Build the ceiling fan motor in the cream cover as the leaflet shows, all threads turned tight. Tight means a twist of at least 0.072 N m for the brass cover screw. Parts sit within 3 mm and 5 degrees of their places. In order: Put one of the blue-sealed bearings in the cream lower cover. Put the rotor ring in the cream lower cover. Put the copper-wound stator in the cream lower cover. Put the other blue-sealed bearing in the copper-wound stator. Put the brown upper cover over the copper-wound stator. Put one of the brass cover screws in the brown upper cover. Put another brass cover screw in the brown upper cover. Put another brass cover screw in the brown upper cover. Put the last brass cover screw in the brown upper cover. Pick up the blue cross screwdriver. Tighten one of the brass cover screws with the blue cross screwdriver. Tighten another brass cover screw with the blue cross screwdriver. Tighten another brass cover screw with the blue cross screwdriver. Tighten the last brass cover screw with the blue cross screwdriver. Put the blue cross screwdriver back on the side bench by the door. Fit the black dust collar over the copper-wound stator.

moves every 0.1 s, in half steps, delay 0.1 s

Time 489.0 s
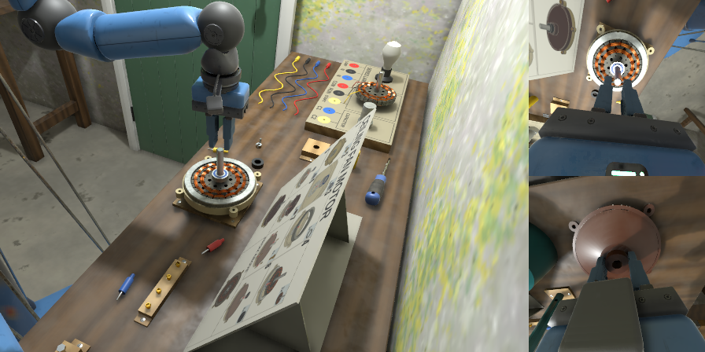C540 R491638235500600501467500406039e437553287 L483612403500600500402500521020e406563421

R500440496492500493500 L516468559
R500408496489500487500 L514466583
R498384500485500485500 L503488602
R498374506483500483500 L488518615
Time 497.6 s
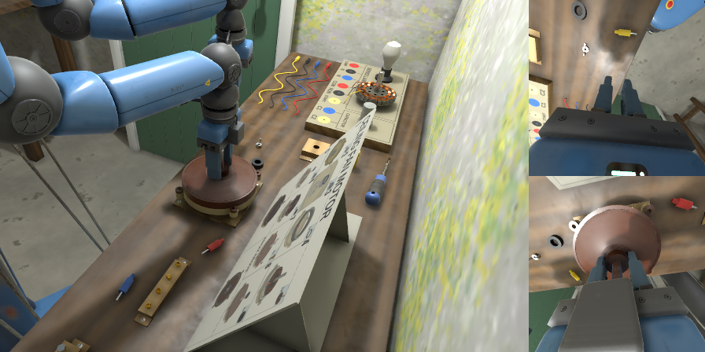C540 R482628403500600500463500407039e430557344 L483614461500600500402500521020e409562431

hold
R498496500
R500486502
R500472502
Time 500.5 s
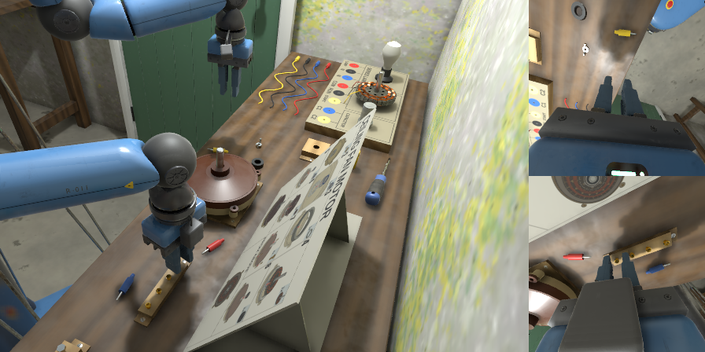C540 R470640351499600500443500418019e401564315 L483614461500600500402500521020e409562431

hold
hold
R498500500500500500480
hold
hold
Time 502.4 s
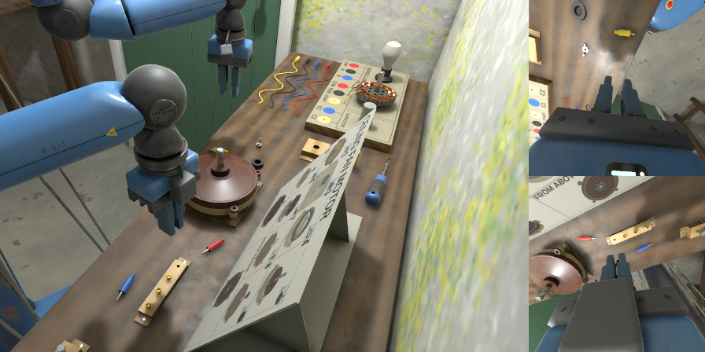C540 R468614350500600500443500418008e398563313 L483614461500600500402500521020e409562431

R500492500
hold
hold
B500502498
B501508493
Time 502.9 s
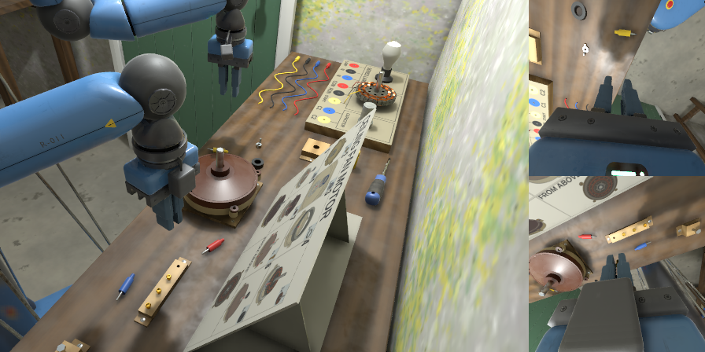C540 R468612350499600500443500418008e398563313 L483614461500600500402500521020e409562431

B503517486
R500500504 B505526479
B506534472
B508542466
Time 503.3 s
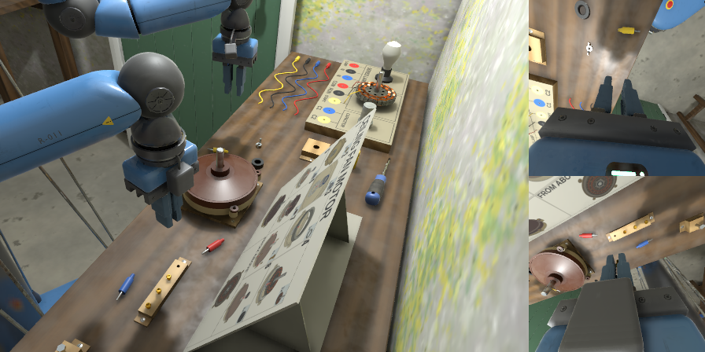C540 R467612352499600501440500420008e396563319 L487614462500600501403500525020e412562437

B509548461
B510552457
B511556453
B512558451
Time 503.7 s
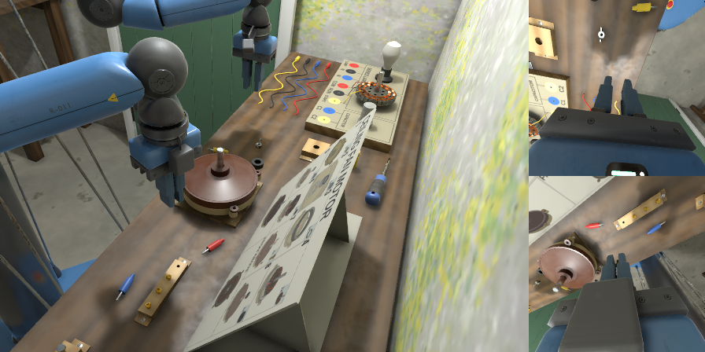C540 R466612364499600500431500428008e392563338 L499614471500600500407500536020e422562453

B513560449
B513560450
B512559450
B511556453
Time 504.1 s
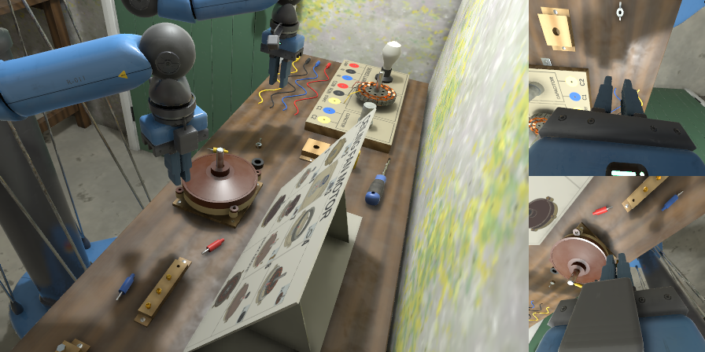C540 R467612378500600500420500439008e390563364 L516614478500600500413500550020e437562473

B510552456
B509547460
B508541465
B507534471
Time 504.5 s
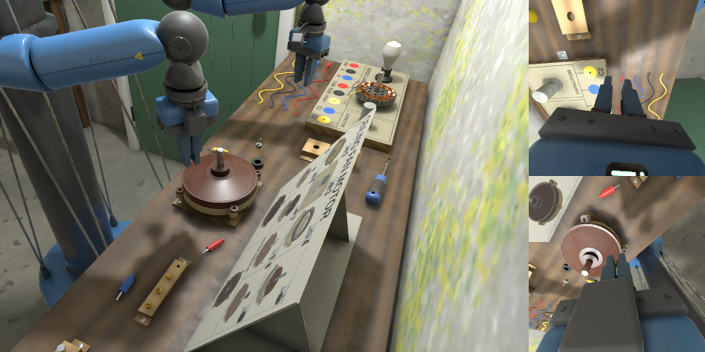C540 R470612390499600500413500451008e391563386 L532614483500600500421500561020e453562488

B505526478
B503518485
B501510492
hold
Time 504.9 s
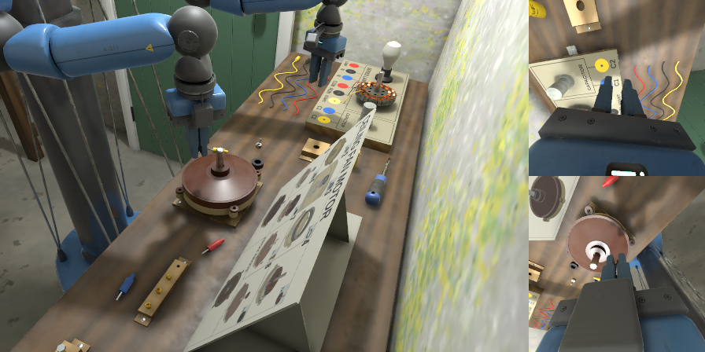C540 R473612396499600500410499457008e393563398 L542615484500600500425500567020e462562494

hold
hold
hold
hold
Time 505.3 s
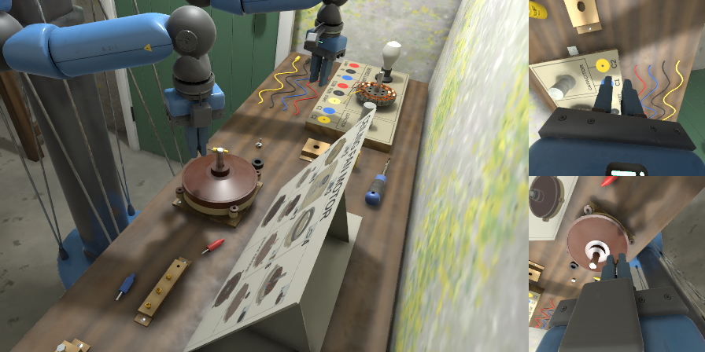C540 R472612395500600501409500458008e393563398 L541614483500600500426500567020e463562495

hold
R498504501500512500500
R493508499500526500500
R485516496500544500500
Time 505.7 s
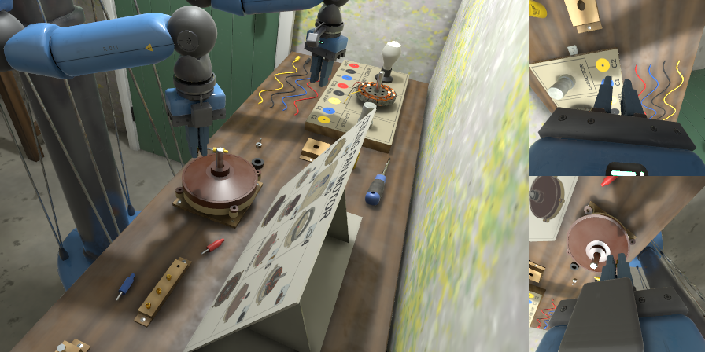C540 R472612396500600501408500461008e393563398 L542614484500600500426500567020e463562495

R480522496500562500500
R480524496500570500500
R481524498500572500500
R481524498500574500500
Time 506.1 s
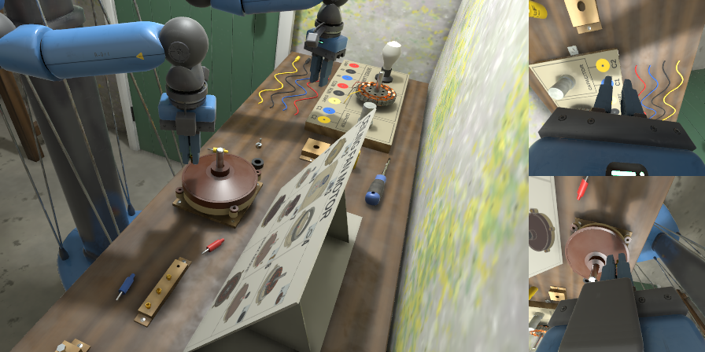C540 R469617395500600501400500503008e389563399 L541614483500600500426500567020e463562495

R481524498498574501500
R480524496498574501500
R480526496499574498500
R480526496499572498500
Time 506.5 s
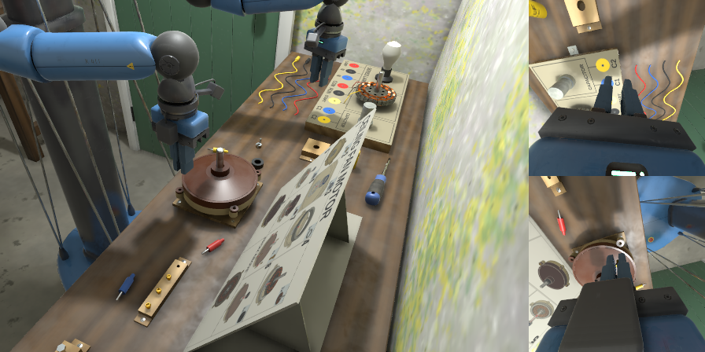C540 R465622395499600500417499556008e385562399 L541614483500600500426500567020e463562495

R483524497500566500500
R488516499500552500500
R493510499500534500500
R497506499500516500500
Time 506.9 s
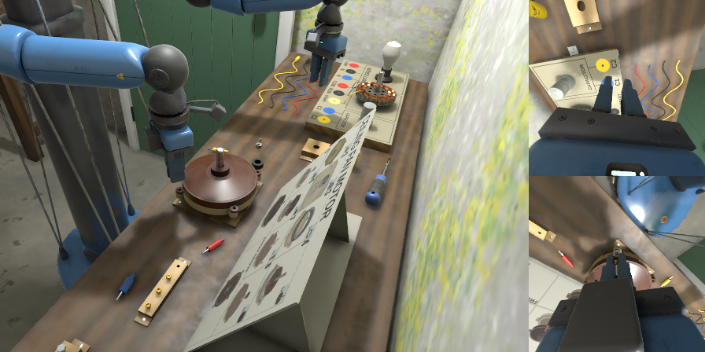C540 R461627394500600500453500588008e382561400 L541614483500600500426500567020e463562495

hold
hold
hold
R498504501
R497512499
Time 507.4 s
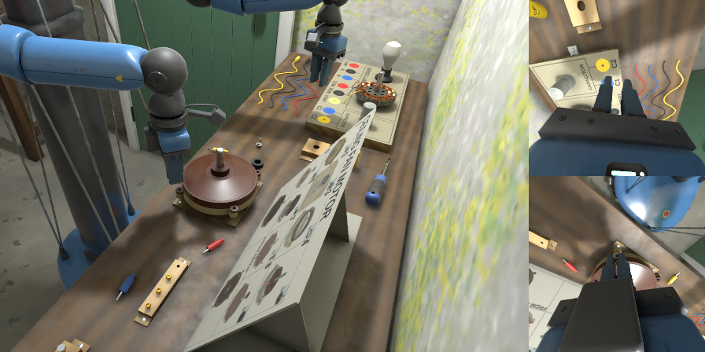C540 R461628394500600500460500591008e381561400 L541614483500600500426500567020e463562495

R497518499
R499520498
R499520498
R500518500
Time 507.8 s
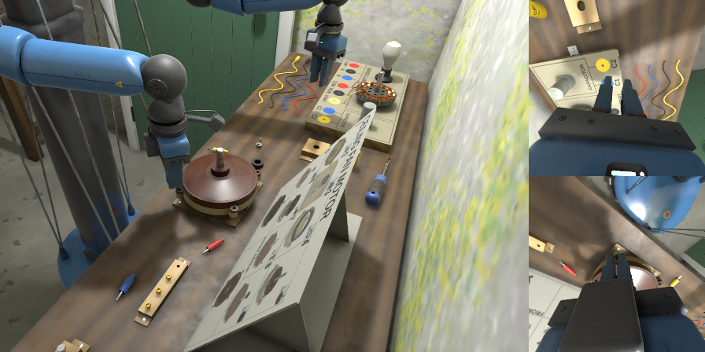C540 R460632394500600500459500591008e382561400 L541614483500600500426500567020e463562495

R500514500
R500508500
R500504500
hold
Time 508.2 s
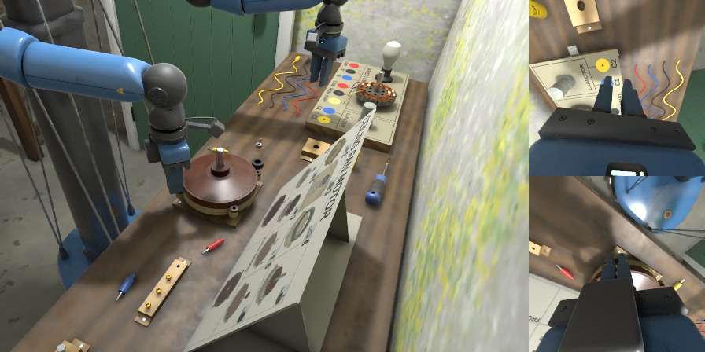C540 R460635394500600500459500591008e382561400 L541614483500600500426500567020e463562495

hold
R500500500500500500510
hold
hold
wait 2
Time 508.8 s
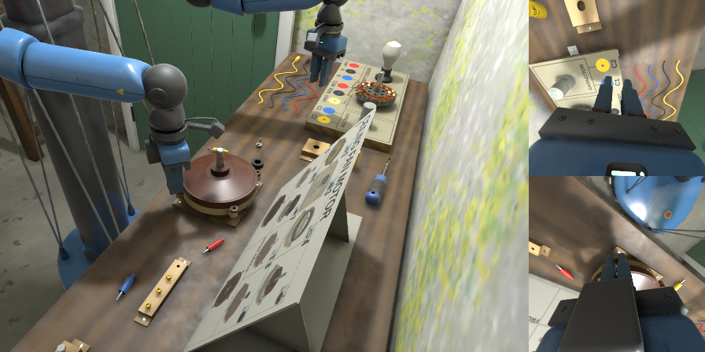C540 R460635394500600500459500591013e382561400 L541614483500600500426500567020e463562495

hold
R500492500
R500478500
R499458489500490500500
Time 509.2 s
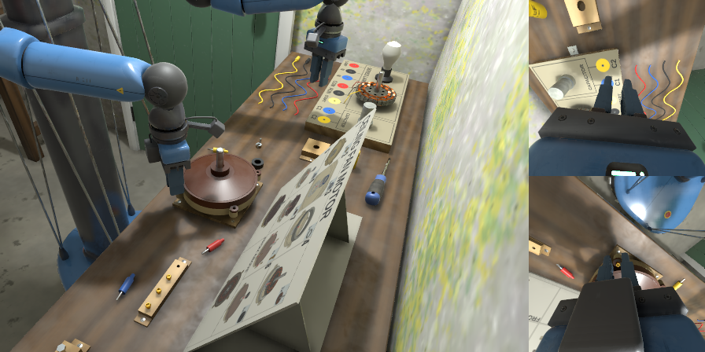C540 R460634394500600500459500591018e382561400 L541614483500600500426500567020e463562495

R498436474500470500503
R499442449500452500500
R501470421500440500500
R503494401500432500500
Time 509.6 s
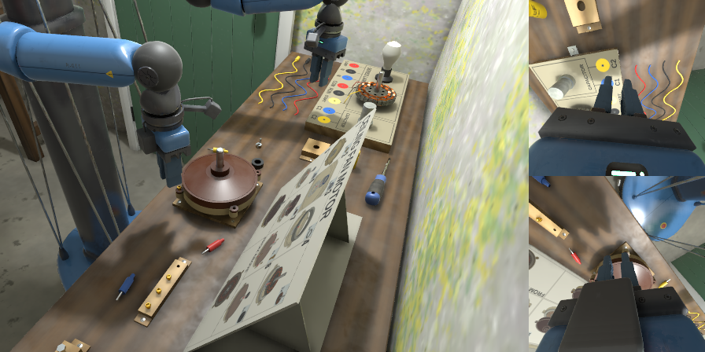C540 R460623385500600500437500577021e382561402 L541614483500600500426500567020e463562495

R503508392498428501500
R501516388498426501500
R501522384498422501500
R501526379498418501500
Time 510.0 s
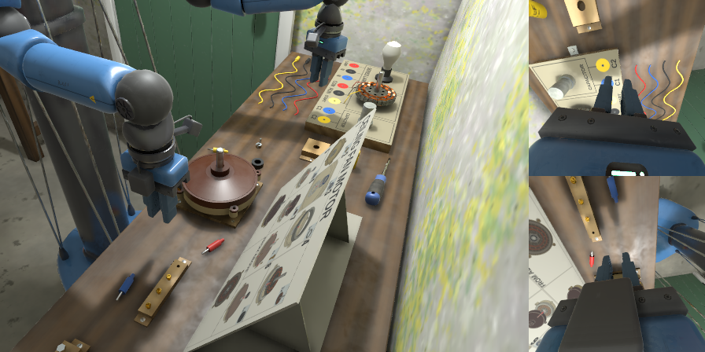C540 R461625362500600501406500533021e392563405 L542614483500600500426500567020e463562495

R501532379498418501500
R502538381497418499500
R501534402497430499500
R501528433498452501500
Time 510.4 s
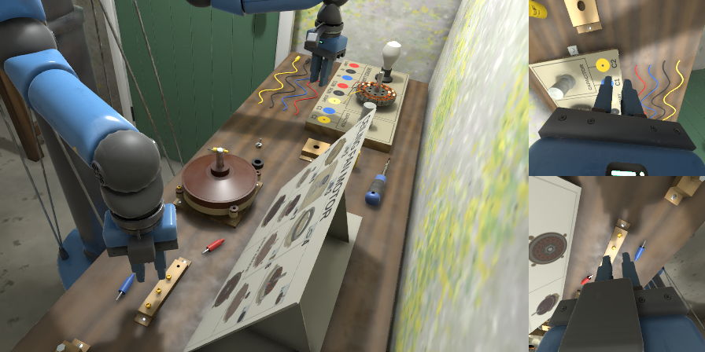C540 R461632336500600501404501473021e405564396 L541614483500600500426500567020e463562495

R500518464498472501500
hold
hold
hold
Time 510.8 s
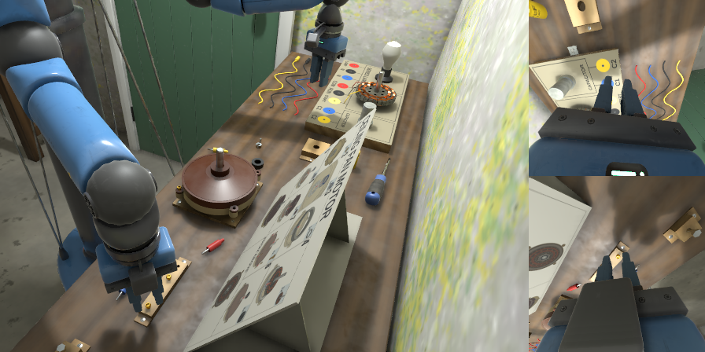C540 R461635330500600500410500456021e410563390 L541614483500600500426500567020e463562495

R500502500
R499518498
R499532498
R500534500
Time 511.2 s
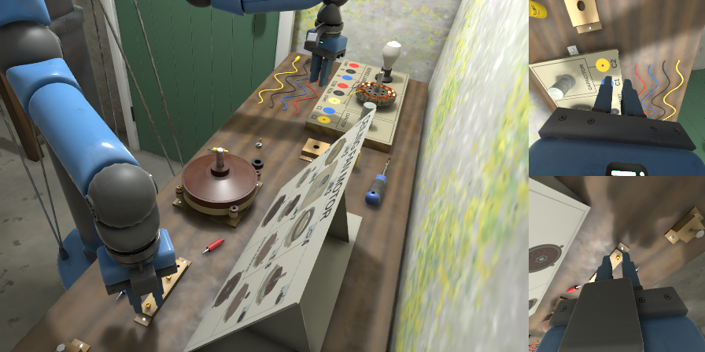C540 R461638330500600500410500456021e410563390 L541614483500600500426500567020e463562495

R498528501
R498516501
hold
hold
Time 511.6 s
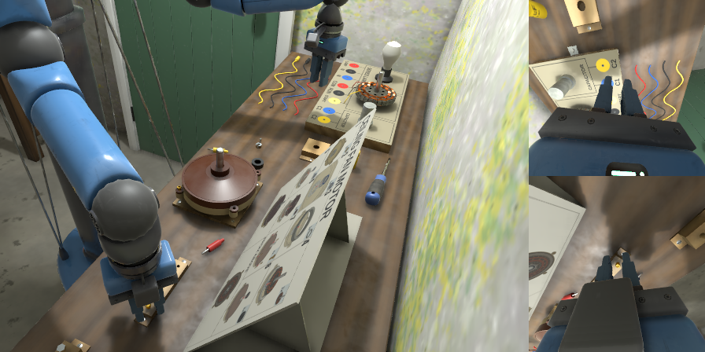C540 R461643330500600500410500456021e411563389 L541614483500600500426500567020e463562495

R500500500500500500479
hold
hold
hold
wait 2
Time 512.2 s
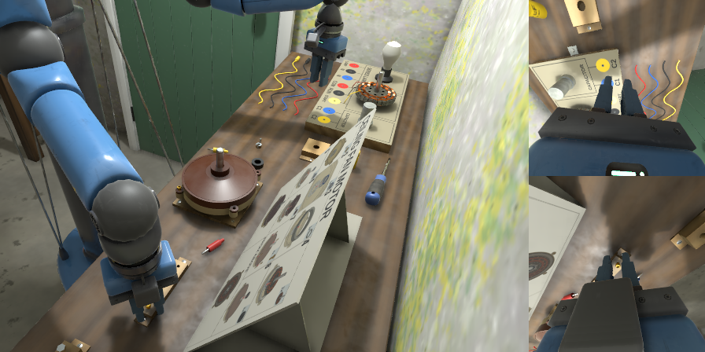C540 R461643330500600500410500456012e411563389 L541614483500600500426500567020e463562495

hold
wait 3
R501490502
R502476504
R507454514
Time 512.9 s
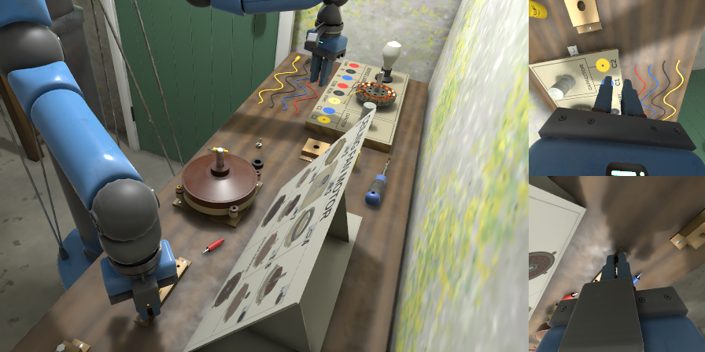C540 R461642330500600500410500456008e411563389 L541614483500600500426500567020e463562495

R518436531500502500500
R536442560
R554458587
R562472599502502499500
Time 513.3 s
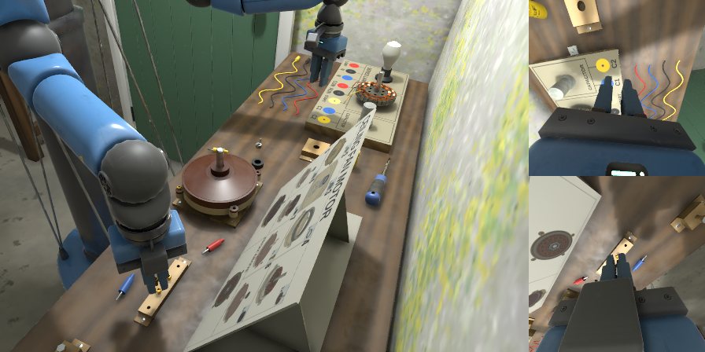C540 R465630337500600500410500457008e408564393 L541614483500600500426500567020e463562495

R564484602
R566492603502502499500
R566496603
R563502601502502499500
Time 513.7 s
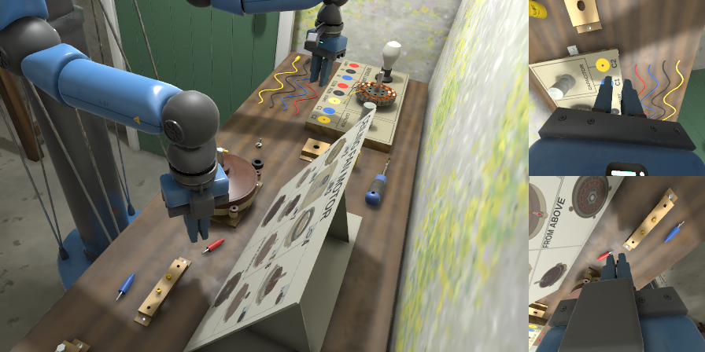C540 R479626359500600500409500458008e408564396 L541614483500600500426500567020e463562495

R557508593
R543510570502502499500
R528510544
R514508520
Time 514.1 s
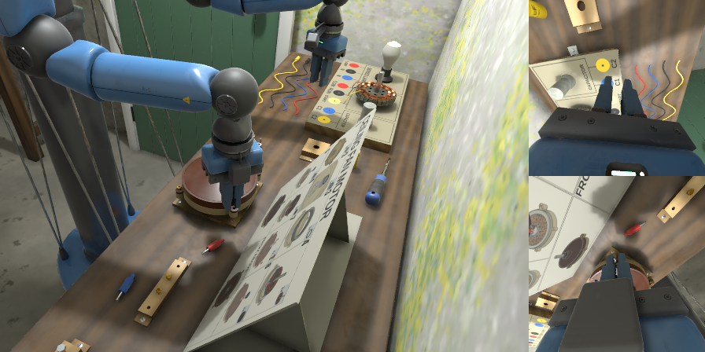C540 R491627378500600500409500459008e413563396 L542614483500600500426500567020e463562495

hold
R498500501
hold
hold
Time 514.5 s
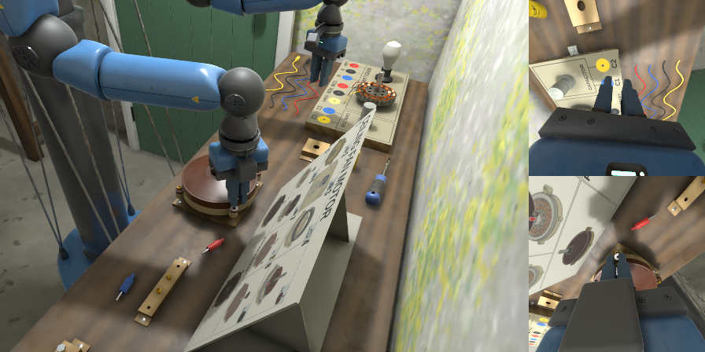C540 R493628381500600500409500460008e414563396 L541614483500600500426500567020e463562495

R500506500
R498512501
R498518501
R497522499
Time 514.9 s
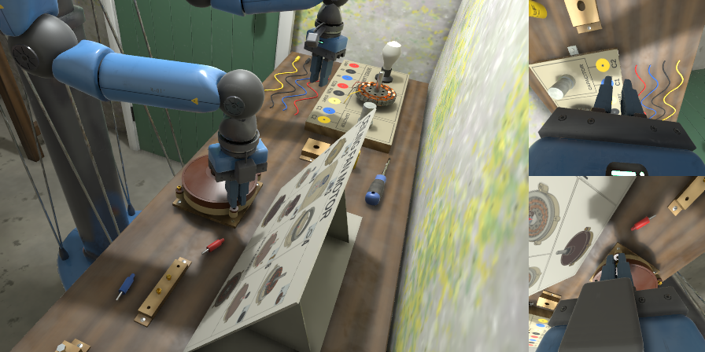C540 R492629381500600500409500460008e414563396 L541614483500600500426500567020e463562495

R497520499
R500518500
R500514500
R500508500
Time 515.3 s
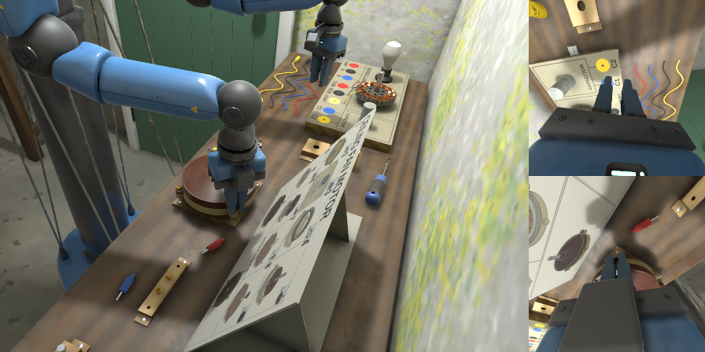C540 R492634381500600500409500460008e415563396 L541614483500600500426500567020e463562495

hold
hold
R500500500500502500510
hold
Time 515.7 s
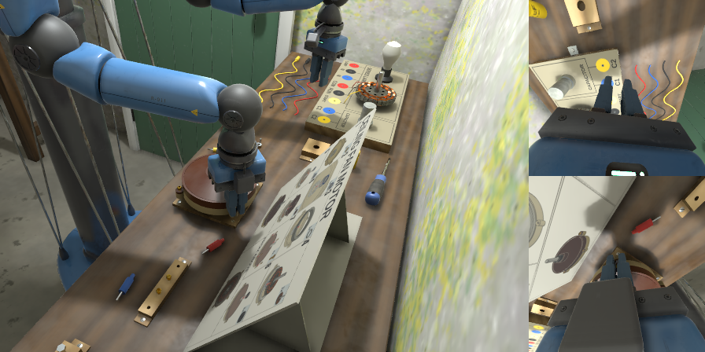C540 R492635381500600500409500460008e415563396 L541614483500600500426500567020e463562495

hold
hold
R500498500
R500488500
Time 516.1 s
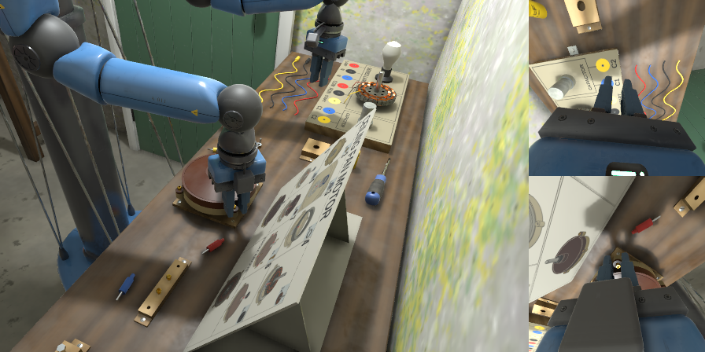C540 R492635381500600500408500460018e415563396 L541614483500600500426500567020e463562495

R497474499500498500500
R492450493500490500500
R485434478500480500503
R465456446500468500500
